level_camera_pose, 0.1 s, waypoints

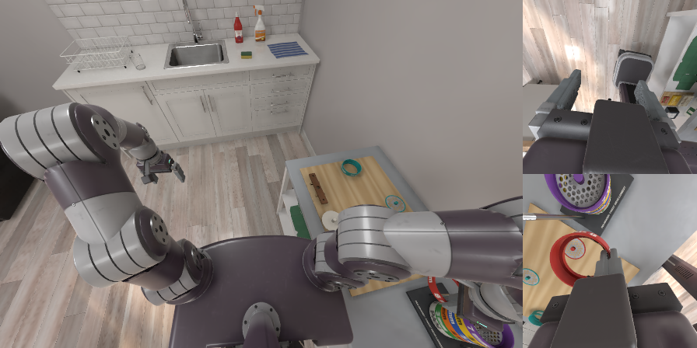R 516 591 -35, 17 98 -11, -58 0 -82, 4. L -357 570 357, 0 100 0, 100 0 6, 94. Base. Camera 802, 0 83 55, 100 0 0
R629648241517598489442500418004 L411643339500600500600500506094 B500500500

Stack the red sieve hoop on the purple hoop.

R636648225515598485427501431000
